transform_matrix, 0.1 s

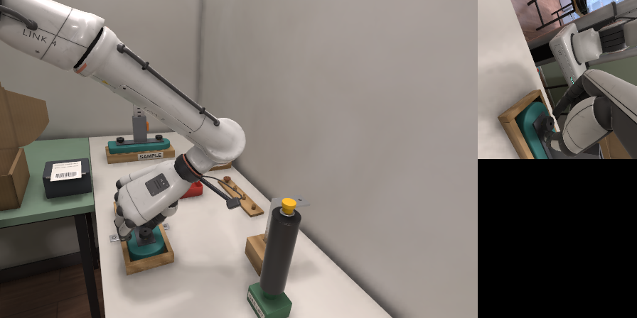R 479 -10 65, 0 52 -86, -100 1 0, 17, tips 20 33 177, 22 89 179, 9 54 104, -14 60 80, -30 59 73. Base. Camera 252 -506 494, 68 62 -40, 70 -71 10
matrix: -0.008 -1.000 0.003 0.479 -0.857 0.008 0.515 -0.010 -0.515 0.002 -0.857 0.065; gripper: 0.017; thumb: 0.020 0.033 0.177; index: 0.022 0.089 0.179; middle: 0.009 0.054 0.104; ring: -0.014 0.060 0.080; little: -0.030 0.059 0.073
base: 0.000 0.000 0.000

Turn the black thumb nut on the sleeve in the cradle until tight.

matrix: -0.010 -1.000 0.003 0.474 -0.855 0.010 0.519 -0.037 -0.519 0.002 -0.855 0.065; gripper: 0.018; thumb: 0.020 0.032 0.176; index: 0.022 0.090 0.180; middle: 0.009 0.053 0.106; ring: -0.015 0.061 0.079; little: -0.029 0.059 0.073
